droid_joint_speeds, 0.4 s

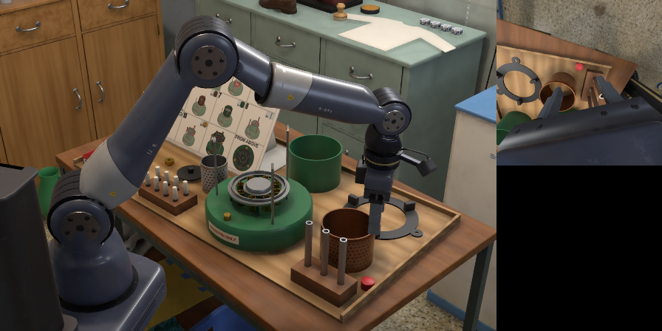R joints 64 45 63 0 72 23, 299 -489 185, 0 1 -100, -100 -5 0, 68. Torso joints 505. Base. Camera -803 -616 946, 81 28 -51, 32 -95 -2

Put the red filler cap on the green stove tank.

[-0.05, 0.33, 0.11, 0.00, -0.45, 0.96, 0.38, 0.000, 0.000, 0.000, 0.000]
